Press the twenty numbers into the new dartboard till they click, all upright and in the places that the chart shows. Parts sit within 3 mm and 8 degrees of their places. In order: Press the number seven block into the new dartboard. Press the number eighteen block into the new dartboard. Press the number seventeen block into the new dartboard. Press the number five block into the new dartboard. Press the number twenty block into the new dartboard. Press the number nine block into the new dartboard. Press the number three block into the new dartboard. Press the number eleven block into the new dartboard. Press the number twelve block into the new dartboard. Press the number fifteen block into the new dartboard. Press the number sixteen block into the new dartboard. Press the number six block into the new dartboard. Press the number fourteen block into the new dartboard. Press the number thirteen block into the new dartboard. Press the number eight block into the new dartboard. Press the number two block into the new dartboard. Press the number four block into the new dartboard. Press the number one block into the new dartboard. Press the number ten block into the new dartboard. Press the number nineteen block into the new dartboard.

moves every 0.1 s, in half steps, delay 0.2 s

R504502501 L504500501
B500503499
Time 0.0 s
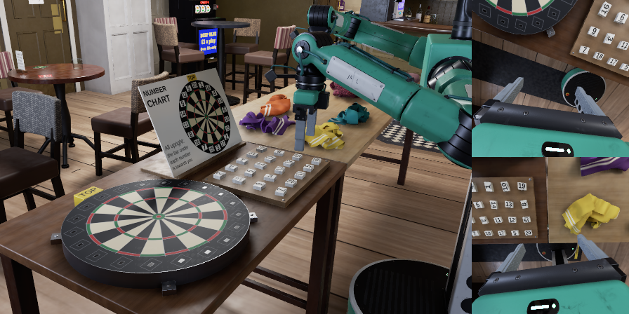C521 R572570622499600501537500593110e619528702 L543580492499600500536501593110e614557434

B502509498
B503519496
B505528494
B507538491
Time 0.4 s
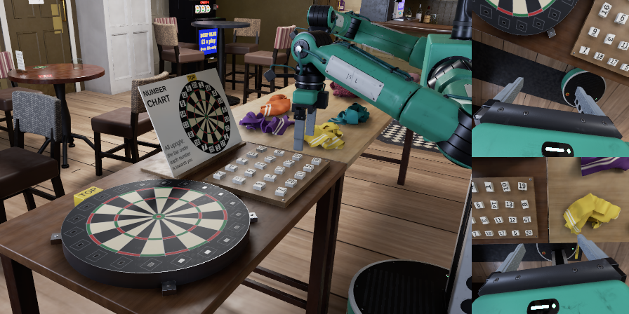C521 R570570619499600500538500593110e617528699 L540580489499600499537501593110e611557431

B508545489
B509553488
B511559487
B512564486
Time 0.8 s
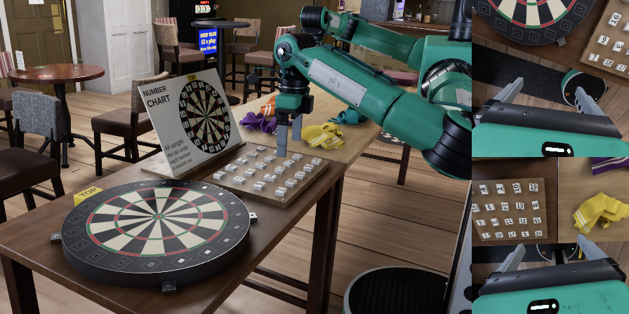C521 R560570605500600501541500591110e611528686 L527580477499600500539501592110e597557418

B512568484
B512570484
B513571484
B513570484
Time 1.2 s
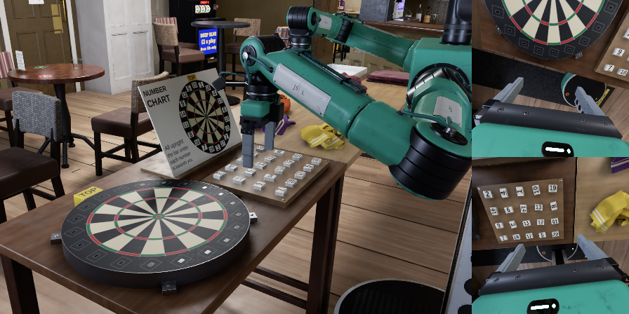C521 R548570589500600501544500590110e601528665 L509581462500600500543500590110e575557398

B513569484
B512565485
B511561486
B509555487
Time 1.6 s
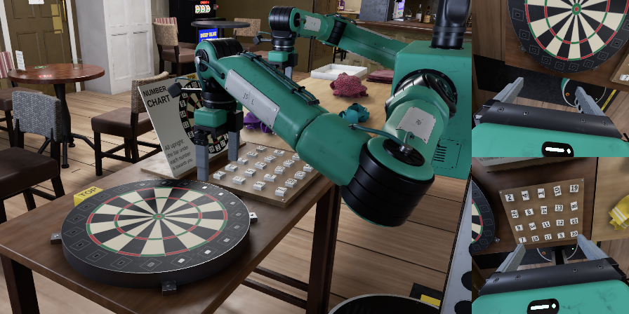C521 R533570571500600501548499588110e590528645 L489581446500600500547500588110e551556379

B508549489
B507540491
R504500502 B506531493
B504523495
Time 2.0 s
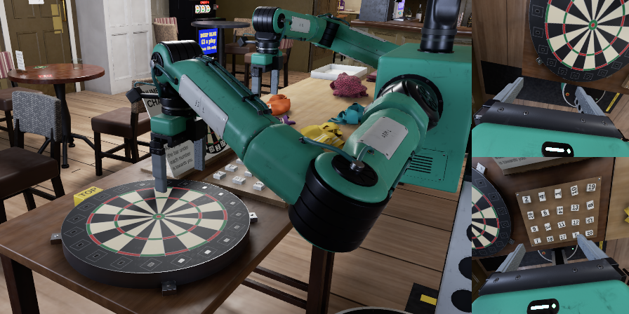C521 R521570557500600501551499586110e581528631 L472581433500600500550500586110e534556366

B502513497
hold
hold
hold
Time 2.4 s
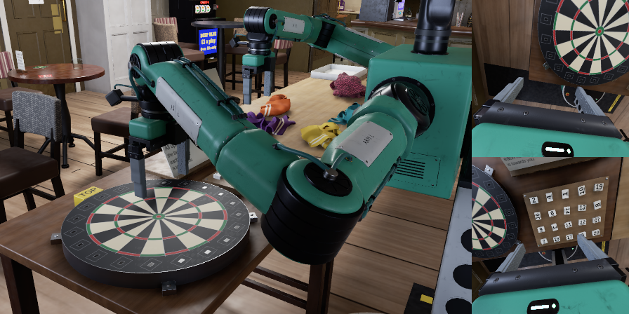C521 R518570554500600501552499585110e579528626 L469581431500600500551500586110e528556362

hold
hold
hold
hold
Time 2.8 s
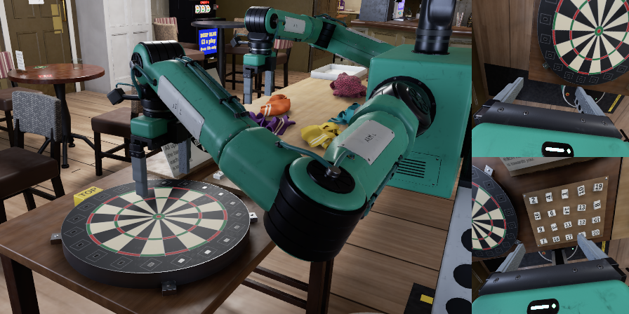C521 R518570555500600501552499585110e578528626 L469581431500600500551500586110e529557362

hold
R522502520500504500500 L504500500
R542502542500506500500
R562500564500510500500
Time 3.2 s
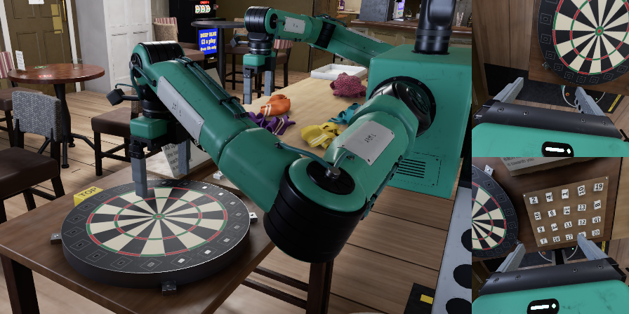C521 R520570556500600501553499585110e580529627 L469581431499600500551500586110e529557362

R574500574500512500500
R580500580500512500500
R578500580500512500500e590516556
R578500580500512500500e594516550
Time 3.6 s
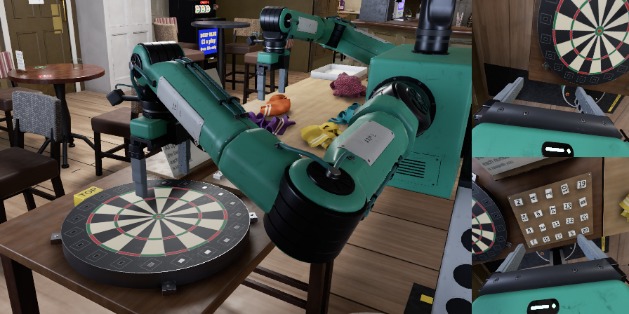C521 R533570571499600501559500581110e595531639 L469580431499600500551500586110e529557362

R578500580500514498500e598518546
R580502580500514498500e600522540
R580502580500512498500
R580500580500512500500
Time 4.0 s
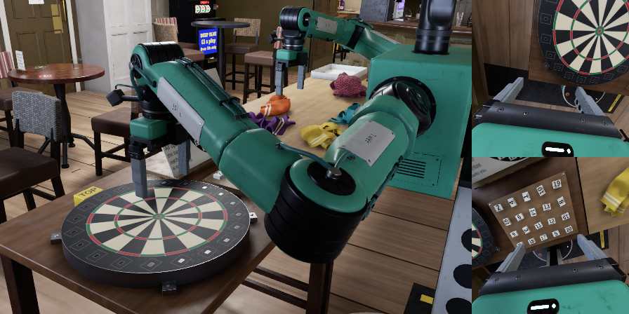C521 R549570587500600500566500575110e617533649 L469581431500600500551500586110e529557362

R578500580500512500500
R578500580500514500500
R578502582500514498500e602524506
R578502580500512498500e600524500
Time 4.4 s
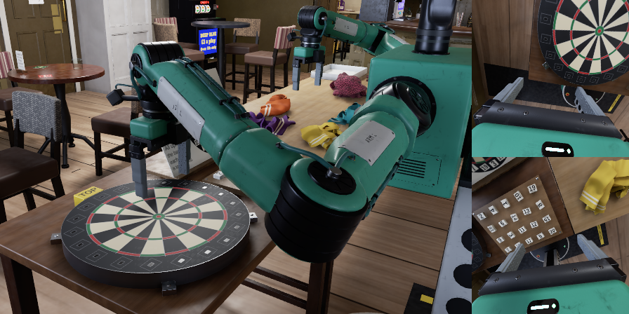C521 R564570604499600500573501569110e642539654 L469580431499600500551500586110e529557362

R578502580500512498500e594524494
R578500580502512500500e590524488
R578500580502514500500e586524484
R578500580500514500500e580524480
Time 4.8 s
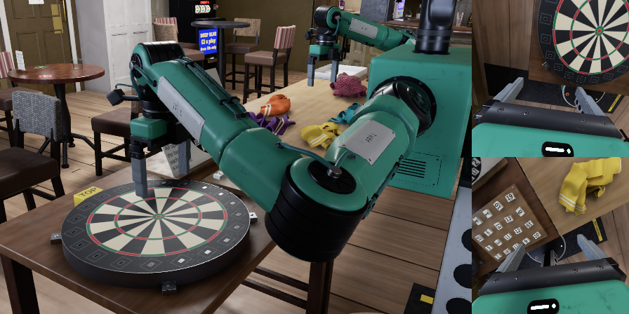C521 R580570621500600500579500562110e666543652 L469580431499600500551500586110e529557362

R578500578500512500500
R578502580500512500500
R574502576502512498500
R556502556502510498500
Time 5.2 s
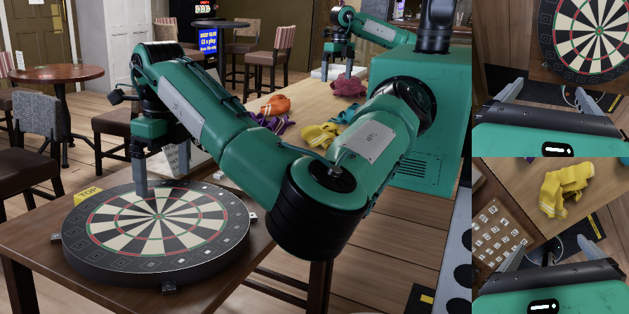C521 R596570638499600500584501554110e686549646 L469580431499600500551500586110e529557362

R534500534
R516500514500502500500
hold
hold
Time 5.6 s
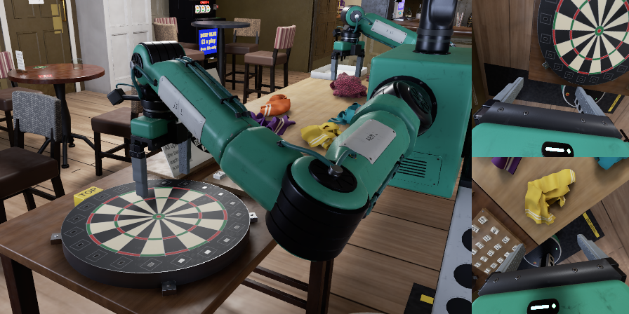C521 R604570646500600500586500550110e693551643 L469580431499600500551501586110e529556362

hold
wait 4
R504502498
hold
L504502500502498500500
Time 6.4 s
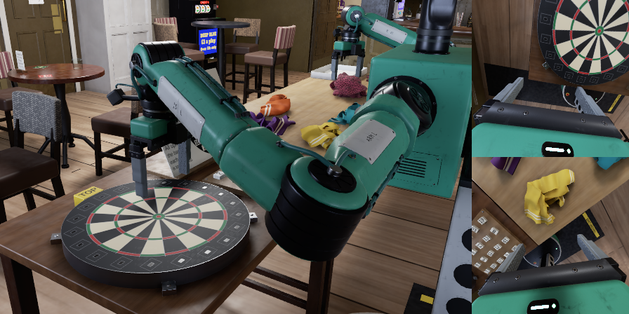C521 R604570646500600500586500550110e693551643 L469580431499600500551501586110e529556362

L506502500
L508502500502496498500
L508502500504496498500
L510502500506494496500
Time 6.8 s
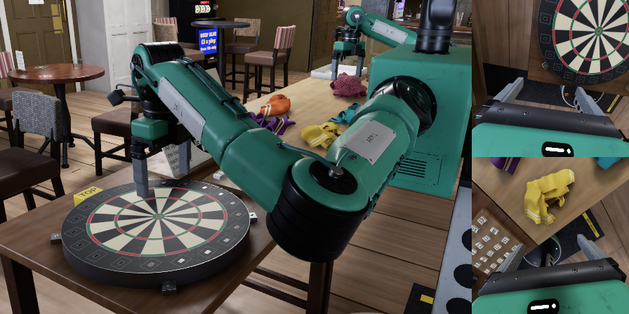C521 R604570646500600500586500550110e693551642 L470581432500600501549499587110e529557362

L512502500506494496500
R502500498 L512502502506494496500e490496508
L514504504508492496500e490500508
L514504506508492496500e490504508
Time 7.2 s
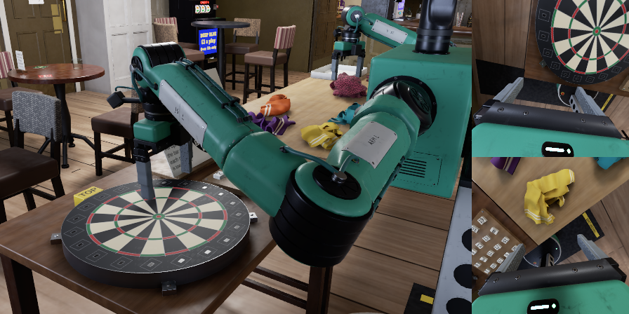C521 R604570646500600500586500550110e693551643 L472581432503600506545494589110e530559361

L516504508508492494500e490500506
L518506510510490492500e490500506
L518506512512490492500e492498504
L518506514512492492500e490500506
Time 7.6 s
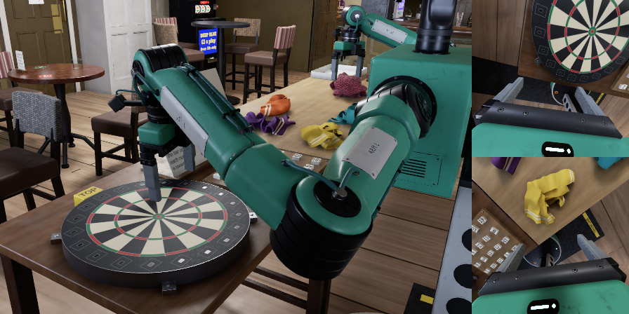C521 R604570646500600500586500550110e693551643 L474582434506599511539487591110e530564362

L520504518512492492500e488502508
L520504522512492490500e488504508
L522504524514492488500e488504508
L522504528514492488500e484502510
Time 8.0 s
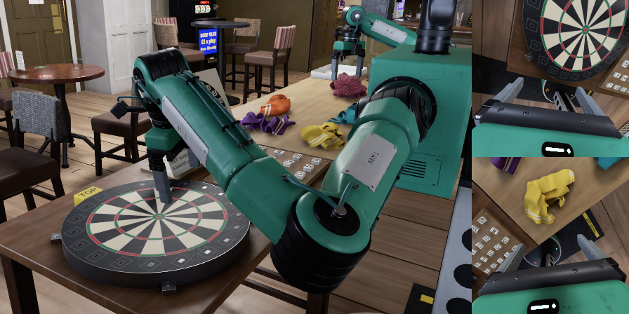C521 R604570646500600500586500550110e693551643 L478582438511597520532477592110e530570363

L524502532514494488500e482502510
L524498536514496488500e478502514
L526496540514496486500e476502516
L528496542512496486500e474504518
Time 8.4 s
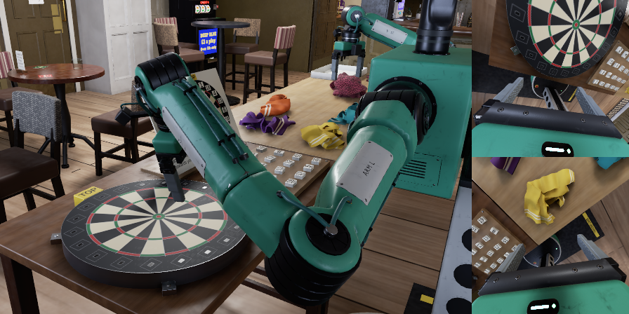C521 R604570646500600500586500550110e693551643 L482583444518594530525466591110e528576365

L528494544512498486500e470504522
L528490548512500486500e468506524
L530488550512502486500e464504528
L532484550510504486500e460504532
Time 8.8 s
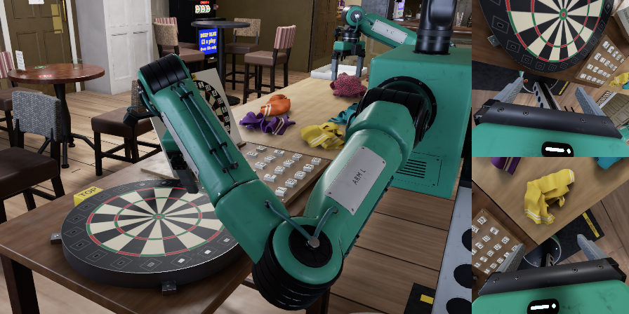C521 R604570646500600500586500550110e693551643 L487581455528588539519455587110e524581370

L532482550508504486500e456506538
L532478552508506486500e454506542
L532480556506506488500e450510550
L532482558504506490500e446514558
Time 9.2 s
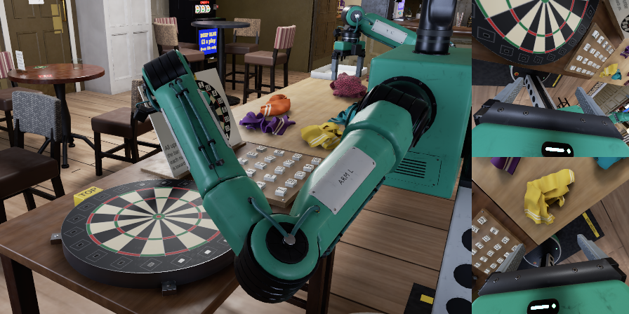C521 R604570646500600500586500550110e693551643 L493576467538582542517449584110e517582376

L534484564502508492500e442516566
L536486568502510494500e440516576
L538490574500510496500e438514584
L540494578498510498500e438510588
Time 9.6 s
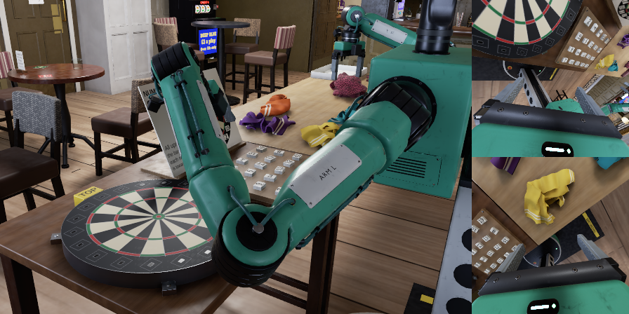C521 R604570646500600500586500550110e693551643 L499573479544580541519448583110e507583386

L542496582496510502500e438502594
L544496582494510506500e440492596
L548496580494510508500e444482598
L552496576492510510500e448476596
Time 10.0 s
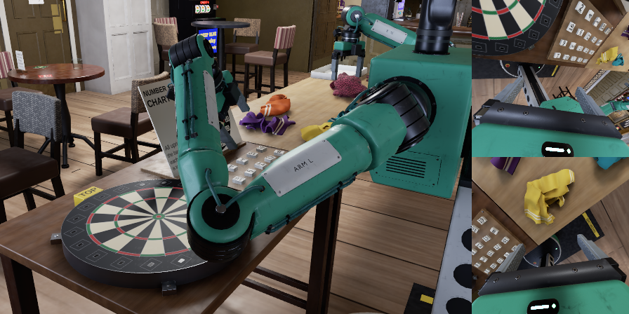C521 R604570646500600500586500550110e693551643 L507572496547582534525451583110e496582402

L554496570492510512500e454468594
L554496562492510514500e460462588
L552498554492510516500e466456584
L550500548490508518500e470454578
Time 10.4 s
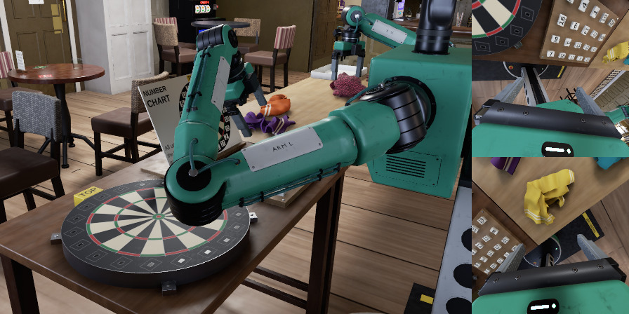C521 R604570646500600500586500550110e693551643 L517572511542587525535459584110e486574419

L546502542490506518500e478448578
L544504536490506518500e482448570
L540506530490506518500e486446562
L538508524492506518500e492444558
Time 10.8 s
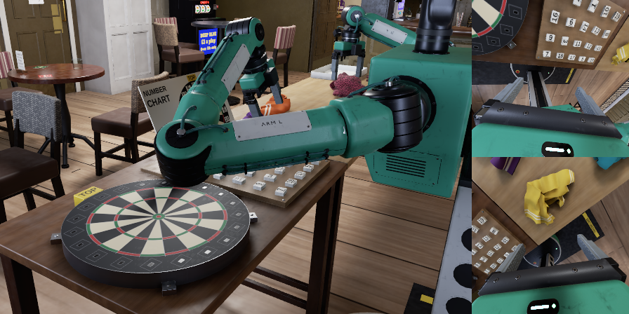C521 R604570646500600500586500550110e693551642 L527572520531594515544471585110e481562434

L532508520492504518500e494450554
L528510516492502518500e498454548
L524510512492502518500e500454542
L520510508494502516500e502458532
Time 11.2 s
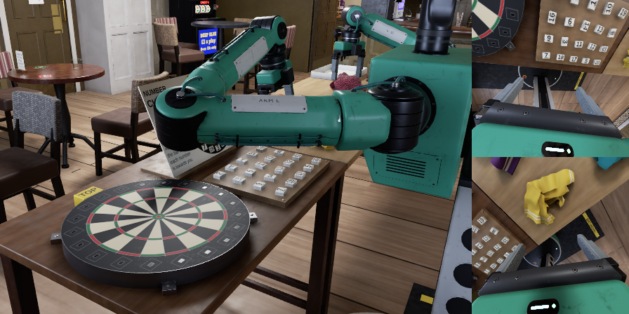C521 R604570646500600500586500550110e693551642 L533574525519598508550484585110e480550446

L516508506494502516500e504462532
L512508504494500514500e504466526
L510508502496500512500e504474520
L508506500498500510500e504482516
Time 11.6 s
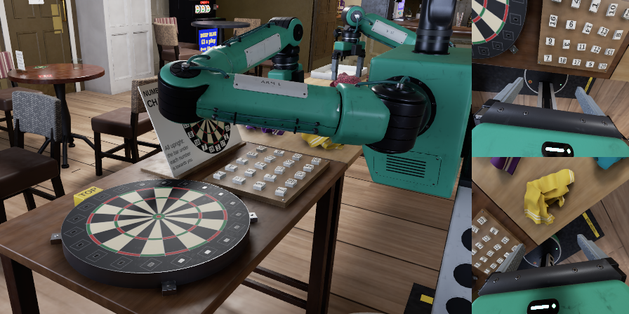C521 R604570646500600500586500550110e693551643 L537575528507600503552494585110e481540453

L508504500498500508500e504486516
L506504498498500506500e502490508
L504504498498500504500
hold
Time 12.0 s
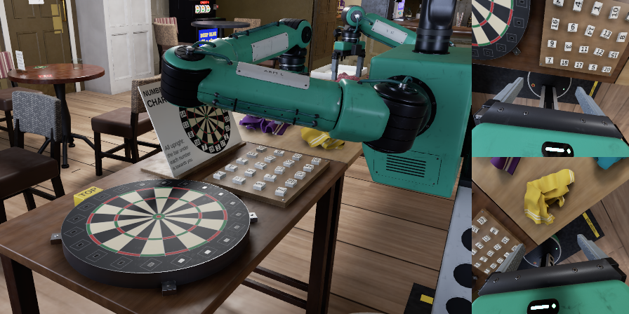C521 R604570646500600500586500550110e693551642 L538576528501600500552499586110e482534456

L502502498500500502500
hold
hold
hold
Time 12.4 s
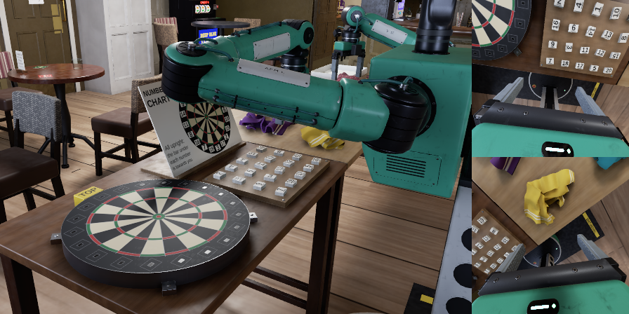C521 R604570646500600500586500550110e693551643 L538577528500600500552500586110e482533457

hold
hold
L502500494
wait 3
L502526498500498500460
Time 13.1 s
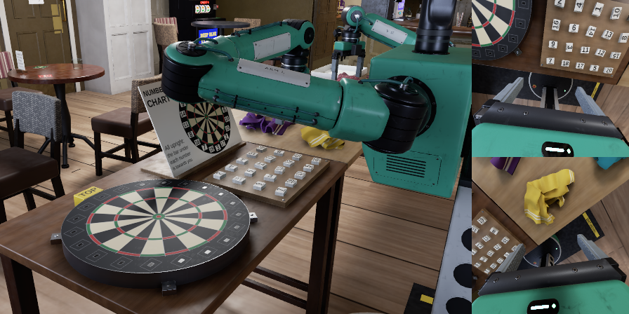C521 R604570646500600500586500550110e693551643 L538577528500600500552500586110e482533456

L502552498500496500460
L500578496500492500460
L498592496502490500463
L500602498502488500500
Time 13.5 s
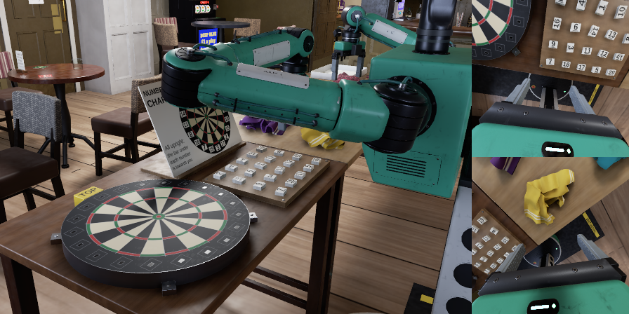C521 R604570646500600500586500550110e693551643 L538586528500600500549501587064e481539456

L500604498500490500500
L500604498500490500500
L498600498502490500500e500562492
L496584498502490500500e500548490
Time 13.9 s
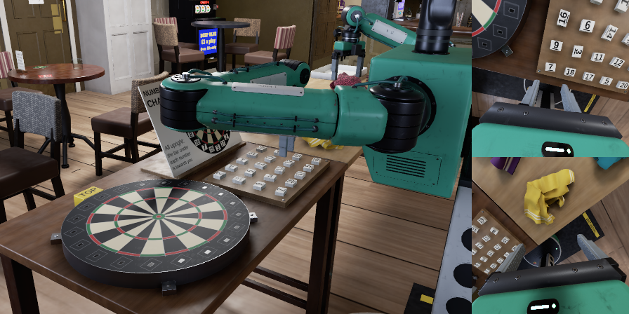C521 R604570646500600500586500550110e693551643 L537607528500600499542501591045e480552456

L496566498502492500500
L498548498
L500532498
L500518498
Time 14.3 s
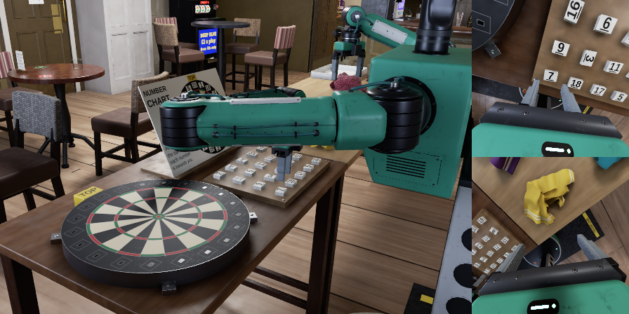C521 R604570646500600500586500550110e693551643 L536622528500600500537500593045e480560455

L502510498
hold
L502502498
hold
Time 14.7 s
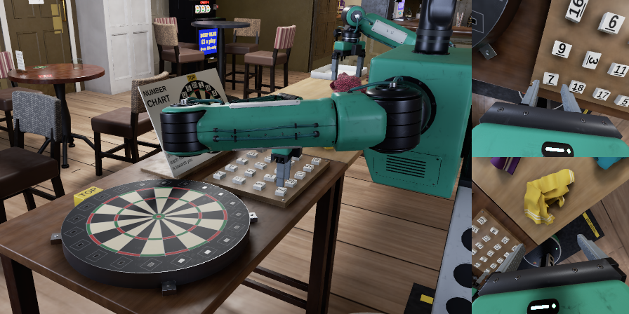C521 R604570646500600500586500550110e693551643 L536624528500600500537500593045e480562455

hold
L498518498
L496536500
L498538498
L500528498
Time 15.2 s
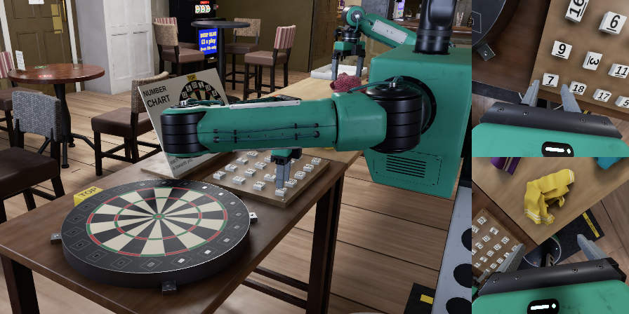C521 R604570646500600500586500550110e693551643 L536628528500600500537500593045e481564455

L502518498500500500500
L502510498
hold
hold
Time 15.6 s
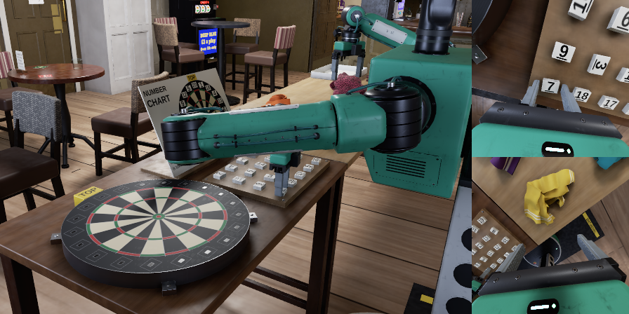C521 R604570646500600500586500550110e693551643 L536632528500600500537500593045e481567455

L502502498500500500460
L502502498500500500460
L502502498500500500460
L500502498500500500490
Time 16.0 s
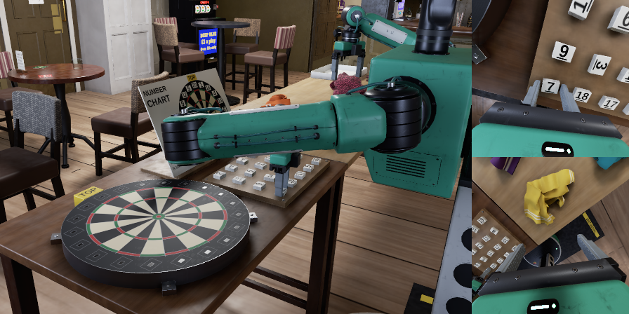C521 R604570646500600500586500550110e693551643 L536632528500600500537500593033e481567455

L500498498500500500490
L500474496500500500490
L500450494
L490438478
L476442458500502500500
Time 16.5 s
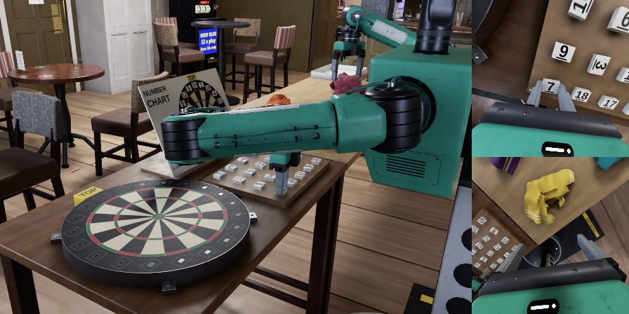C521 R604570646500600500586500550110e693551643 L535628528500600500537500593033e481564454

L460454434e498462406
L448470418500504500500
L444486408
L442494406498504500500
